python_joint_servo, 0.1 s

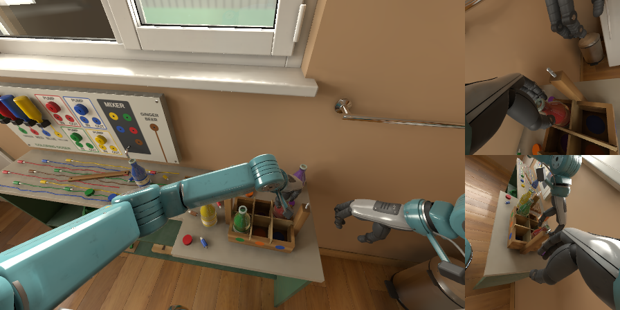R joints 10 71 -16 130 75 -58 -10, 360 -261 192, 0 0 -100, 62 78 0, 35, tips 15 22 124, 21 72 125, 4 72 125. L joints 56 3 -70 87 33 -68 26, 456 -113 141, 1 0 -100, -68 74 0, 36, tips 15 -21 124, 21 -72 125, 4 -72 125. Torso joints 379. Base. Camera 127 12 639, 72 10 -69, 14 -99 0
right.servo_j([0.168, 1.232, -0.276, 2.277, 1.302, -1.020, -0.171])
right.gripper.move(0.035)
right.move_thumb(0.015, 0.022, 0.124)
right.move_index(0.021, 0.072, 0.125)
right.move_middle(0.004, 0.072, 0.125)
left.servo_j([0.970, 0.054, -1.213, 1.517, 0.576, -1.193, 0.455])
left.gripper.move(0.036)
left.move_thumb(0.015, -0.021, 0.124)
left.move_index(0.021, -0.072, 0.125)
left.move_middle(0.004, -0.072, 0.125)
torso.move(0.379)
base.move(0.000, 0.000, 0.000)

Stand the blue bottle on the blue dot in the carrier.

right.move_thumb(0.016, 0.021, 0.124)
right.move_index(0.021, 0.073, 0.126)
left.servo_j([0.999, 0.055, -1.191, 1.556, 0.601, -1.247, 0.461])
left.gripper.move(0.040)
left.move_thumb(0.015, -0.018, 0.124)
left.move_index(0.021, -0.075, 0.125)
left.move_middle(0.004, -0.075, 0.125)
